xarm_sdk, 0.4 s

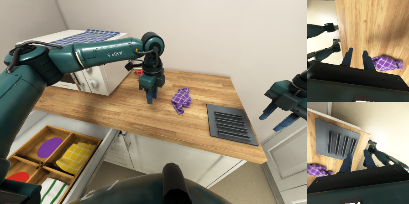R 389 -328 293, 0 0 -100, -90 -43 0, 35. L 473 69 274, 0 1 -100, 95 -32 0, 31. Base. Head 8 42. Camera 112 12 583, 73 10 -67, 14 -99 0
right.set_servo_cartesian([389.4, -328.4, 293.3, 180.0, 0.0, -64.8])
right.set_gripper_position(271)
left.set_servo_cartesian([472.8, 68.7, 273.9, -180.0, -0.6, 71.2])
left.set_gripper_position(237)
base.move(0.0, 0.0, 0.0)
head.move(8.1, 42.1)

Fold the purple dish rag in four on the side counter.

right.set_servo_cartesian([389.4, -328.4, 293.2, 180.0, 0.1, -64.7])
left.set_servo_cartesian([491.6, 17.0, 255.1, -180.5, -0.3, 88.0])
left.set_gripper_position(233)
base.move(0.1, 0.0, 0.0)
head.move(8.2, 42.0)
